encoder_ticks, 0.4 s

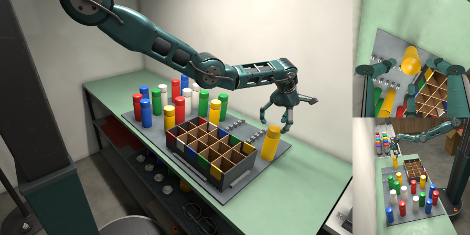R joints 27 51 42 17 -57 153, 645 -254 195, 0 0 -100, -100 8 0, 75, tips 0 -46 152, 40 23 152, -40 23 152. Torso joints 755. Base. Camera -94 -522 632, 54 66 -52, 78 -63 0
2352,2633,2526,2241,1405,3792,75,0,-46,152,40,23,152,-40,23,152,755,0,0,2048

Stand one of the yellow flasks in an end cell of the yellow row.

2351,2658,2396,2266,1504,3752,60,0,-37,152,33,19,152,-33,18,152,755,0,0,2048
